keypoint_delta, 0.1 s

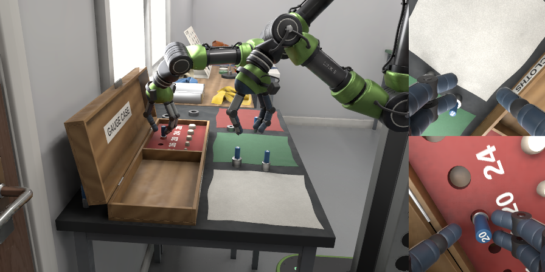R -126 404 1093, 6 100 -3, 92 -6 -39, 30, tips 0 -24 145, 12 23 146, -12 23 146. L 120 300 836, 0 100 0, -90 0 -45, 39, tips 0 29 146, 12 -28 147, -12 -28 147. Base. Camera 464, 1 36 93, 100 -3 0

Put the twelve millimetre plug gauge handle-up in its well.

R500483500504500498496500502t500500500i500500500m500500500 L500500500496500498504500502t500500500i500500500m500500500 B500500500
